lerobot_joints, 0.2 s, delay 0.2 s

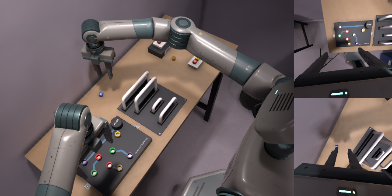R joints 95 14 -85 54 -89 99 -66, 766 -114 138, -2 0 -100, -96 -29 1, 41. L joints 114 47 -87 112 -66 103 -112, 511 239 265, 0 0 -100, 0 -100 0, 128. Torso joints 642. Base. Camera 179 386 1065, 32 -44 -84, -85 -52 -6
{"right_j1.pos": 95.4, "right_j2.pos": 13.6, "right_j3.pos": -84.7, "right_j4.pos": 54.3, "right_j5.pos": -89.0, "right_j6.pos": 98.8, "right_j7.pos": -65.9, "right_grip.pos": 32, "left_j1.pos": 114.5, "left_j2.pos": 46.8, "left_j3.pos": -86.9, "left_j4.pos": 112.1, "left_j5.pos": -66.3, "left_j6.pos": 102.6, "left_j7.pos": -111.5, "left_grip.pos": 100, "t1.pos": 641.8, "forward.pos": 0.0, "left.pos": 0.0, "turn_left.pos": 0.0}

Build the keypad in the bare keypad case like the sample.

{"right_j1.pos": 89.8, "right_j2.pos": 5.4, "right_j3.pos": -86.9, "right_j4.pos": 41.4, "right_j5.pos": -92.5, "right_j6.pos": 91.6, "right_j7.pos": -74.2, "right_grip.pos": 32, "left_j1.pos": 114.5, "left_j2.pos": 46.7, "left_j3.pos": -86.9, "left_j4.pos": 112.1, "left_j5.pos": -66.3, "left_j6.pos": 102.6, "left_j7.pos": -111.4, "left_grip.pos": 100, "t1.pos": 641.9, "forward.pos": 0.0, "left.pos": 0.1, "turn_left.pos": 0.0}
